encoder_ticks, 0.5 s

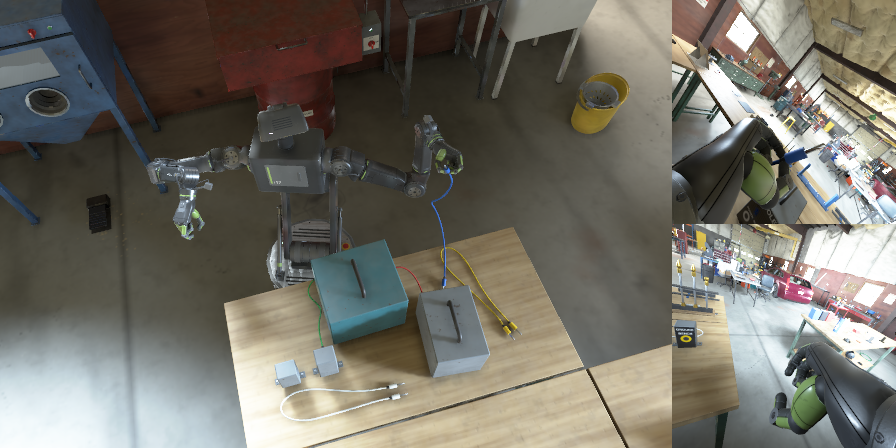R joints 51 78 -11 137 71 -90 72, 402 -300 338, 34 24 -91, 91 -34 26, 16, tips 17 25 106, 17 68 107, 6 44 74, -10 40 66, -22 39 59. L joints 11 66 88 114 59 -100 74, 219 615 527, 98 -11 -14, -13 -98 -14, 0, tips 16 -37 106, 19 -54 108, 6 -45 62, -10 -43 55, -22 -42 51. Torso joints 446. Base. Camera 1311 412 2040, -50 -10 -86, -9 99 -6
2634,2937,1927,3603,2856,1029,2867,16,17,25,106,17,68,107,6,44,74,-10,40,66,-22,39,59,2178,2803,3053,3344,2718,906,2889,0,16,-37,106,19,-54,108,6,-45,62,-10,-43,55,-22,-42,51,446,0,0,2048

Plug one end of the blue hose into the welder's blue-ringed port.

2634,2937,1927,3603,2856,1029,2867,16,17,25,107,18,69,108,6,44,75,-10,40,66,-21,39,59,2178,2803,3053,3341,2719,907,2887,1,18,-46,102,21,-45,103,6,-44,63,-10,-44,55,-22,-42,51,446,0,0,2048
